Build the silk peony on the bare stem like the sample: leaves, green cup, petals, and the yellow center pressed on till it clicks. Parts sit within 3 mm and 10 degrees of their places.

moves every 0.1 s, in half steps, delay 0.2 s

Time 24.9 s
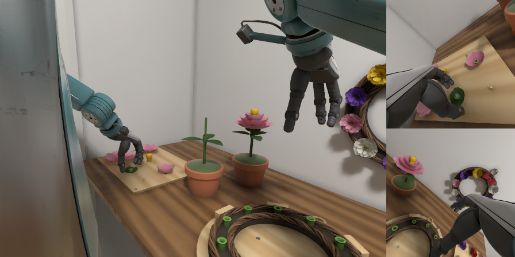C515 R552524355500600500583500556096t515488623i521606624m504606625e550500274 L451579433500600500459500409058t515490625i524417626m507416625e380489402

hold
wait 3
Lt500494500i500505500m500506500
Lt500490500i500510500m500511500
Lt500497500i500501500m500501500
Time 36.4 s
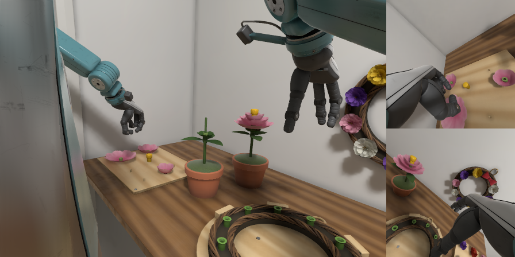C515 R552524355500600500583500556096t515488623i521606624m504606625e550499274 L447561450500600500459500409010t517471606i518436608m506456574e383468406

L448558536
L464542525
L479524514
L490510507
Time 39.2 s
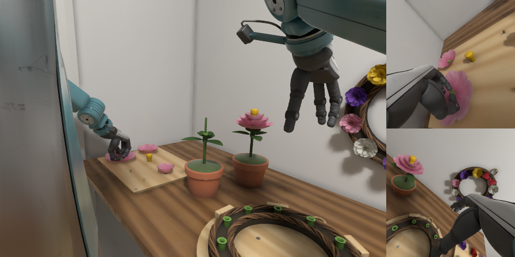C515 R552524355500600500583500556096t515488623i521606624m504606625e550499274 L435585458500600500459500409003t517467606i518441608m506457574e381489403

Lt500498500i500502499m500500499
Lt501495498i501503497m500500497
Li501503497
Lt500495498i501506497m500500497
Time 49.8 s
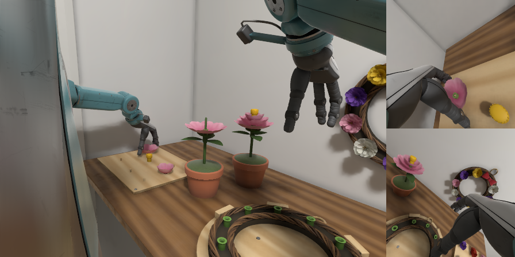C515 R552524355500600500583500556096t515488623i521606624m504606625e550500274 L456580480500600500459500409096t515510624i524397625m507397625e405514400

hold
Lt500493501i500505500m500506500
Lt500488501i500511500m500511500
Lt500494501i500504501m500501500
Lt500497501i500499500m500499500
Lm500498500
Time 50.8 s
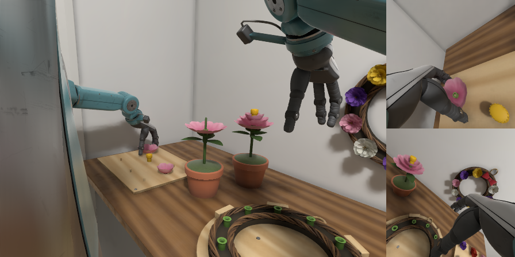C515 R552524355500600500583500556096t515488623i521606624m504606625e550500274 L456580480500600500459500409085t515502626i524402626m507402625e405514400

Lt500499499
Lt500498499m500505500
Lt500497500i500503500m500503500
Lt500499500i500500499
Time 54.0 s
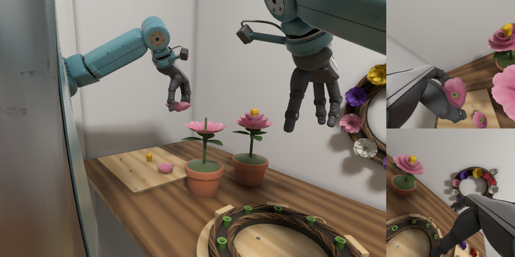C515 R552524355500600500583500556096t515488623i521606624m504606625e550500274 L490528432500600500460500409073t515497624i524407626m506410625e412510405

L562488415
L559496422e575504485
L546500439e552490496
L531500458e530480506
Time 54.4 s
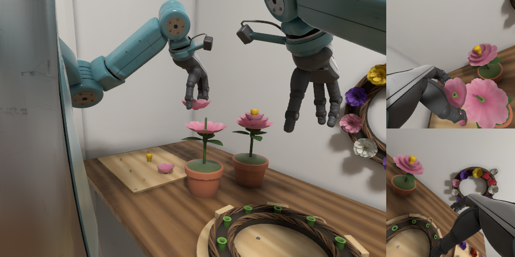C515 R552524355500600500583500556096t515488623i521606624m504606625e550500274 L504524414500600500459500409073t515497624i524407626m506410625e430513402

L515502479e513484507
hold
hold
hold
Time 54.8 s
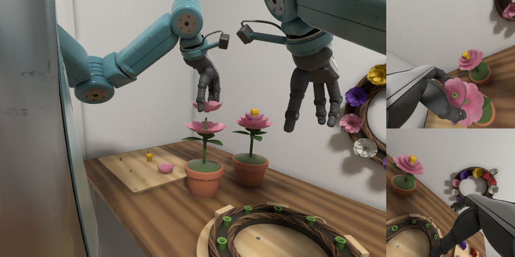C515 R552524355500600500583500556096t515488623i521606624m504606625e550500274 L509524407500600500460500409073t515497624i524407626m506410625e437510402

hold
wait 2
L498510500
L498520500
L498522500
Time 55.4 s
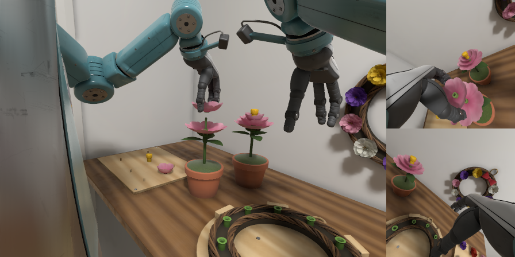C515 R552524355500600500583500556096t515488623i521606624m504606625e550500274 L509524407500600500459500409073t515497624i524407626m506410625e437510402

L498516502
L500512500
L500510500
L500506500
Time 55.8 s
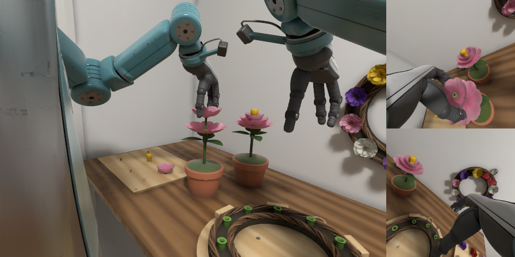C515 R552524355500600500583500556096t515488623i521606624m504606625e550500274 L509528407500600500459500409073t515497624i524407626m506410625e435512402

hold
L500500500
hold
L500502500
L500508500
L500516500
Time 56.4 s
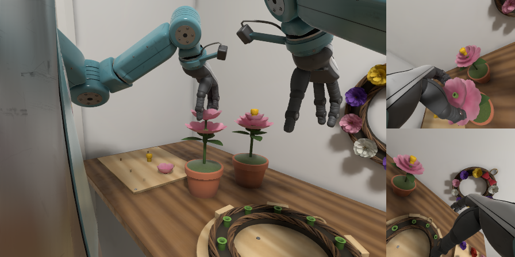C515 R552524355500600500583500556096t515488623i521606624m504606625e550500274 L509530407500600500459500409073t515497624i524407626m506410625e435513402

L500518500
L500516500
L500510500
hold
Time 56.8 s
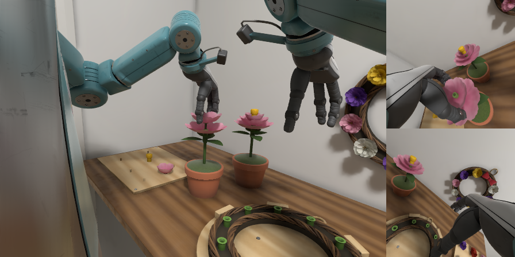C515 R552524355500600500583500556096t515488623i521606624m504606625e550500274 L509532407500600500459500409073t515497624i524407626m506410625e434514401

hold
hold
Lt501500500i500501500
Lt500501500i500501500
Li500499500m500499500
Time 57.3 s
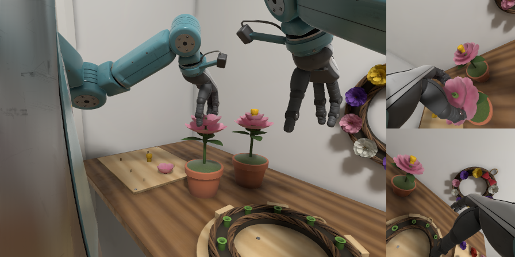C515 R552524355500600500583500556096t515488623i521606624m504606625e550500274 L509533407500600500459500409073t515497624i524407625m506410625e434514401

Lt500502500i500498500m500498500
Lt500502500i500497500m500497500
Lt500503500i500496500m500496500
Lt500508500i500492500m500492500
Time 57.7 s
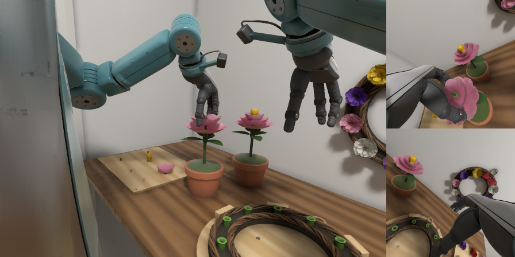C515 R552524355500600500583500556096t515488623i521606624m504606625e550500274 L509533407500600500459500409076t515499624i524406625m506409625e434514401

Li500495500m500493500
Li500499500
hold
hold
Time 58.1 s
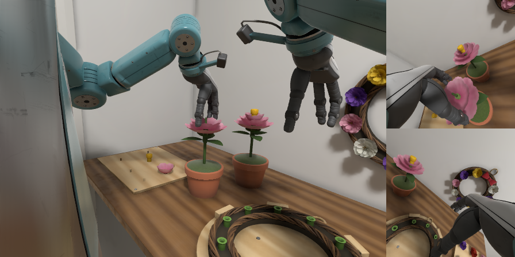C515 R552524355500600500583500556096t515488623i521606624m504606625e550500274 L509533407500600500459500409091t515506624i524400626m507401625e434514401

hold
L500480500t500493500i500504500m500505500
L496460502500502500500t500488500i500510500m500511500
L477458518500506500500t500494501i500501500m500503500
L457472537500512500500t501479501i499509501m500510500
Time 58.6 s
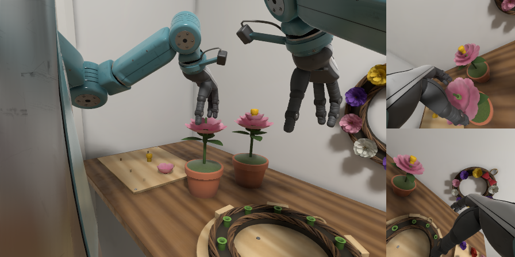C515 R552524355500600500583500556096t515488623i521606624m504606625e550500274 L509531407500600500459500409085t515503624i524403626m507403625e434514401

L438500553500518500500t500497500i500502500m500503500
L432528557500520500500i500502499m500504500
L441558548500516500500i501499499
L455580537500510500500t500500499i500499500m500502500e411492494
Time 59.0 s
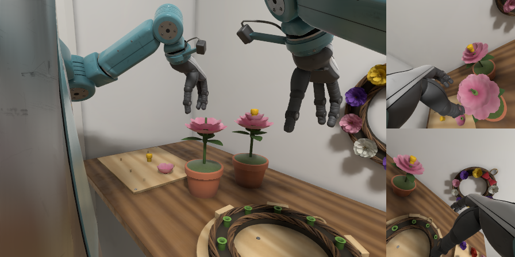C515 R552524355500600500583500556096t515488623i521606624m504606625e550500274 L497529417500600500449500414065t516491625i523410626m506412625e418509406

L462592533500506500500t501481499i500508501m500510499e427494489
L464594531500506500500t500501500i500503500m500499500
L462592531500508500500m500497500
L464592529500508500500t499511500
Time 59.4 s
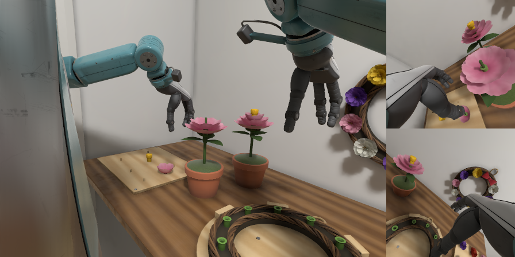C515 R552524355500600500583500556096t515488623i521606624m504606625e550500274 L489547424500600500443500418053t516484624i524414626m506417625e401508404

L466588528500506500500
L470580526500506500500
L475560520
L483540513502504500500
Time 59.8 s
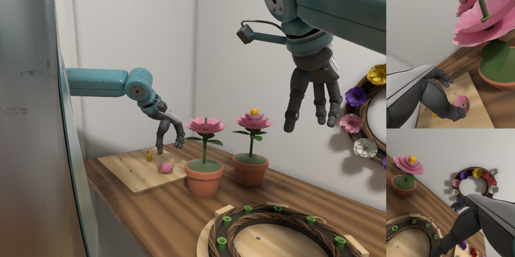C515 R552524355500600500583500556096t515488623i521606624m504606625e550500274 L481565430500600500439499421068t515495624i524412626m507412625e394508401

L492520507
L498508502500500500500
hold
hold
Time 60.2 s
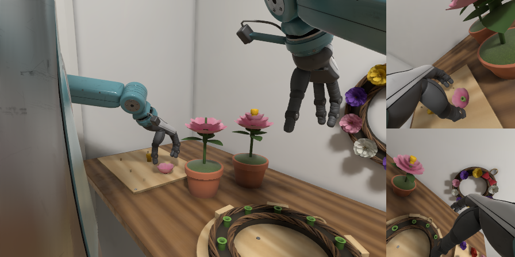C515 R552524355500600500583500556096t515488623i521606624m504606625e550500274 L479571432500600500438500422068t515495624i524412626m507412625e393509400

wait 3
L502512500
L502524500
L500530500
L500530500
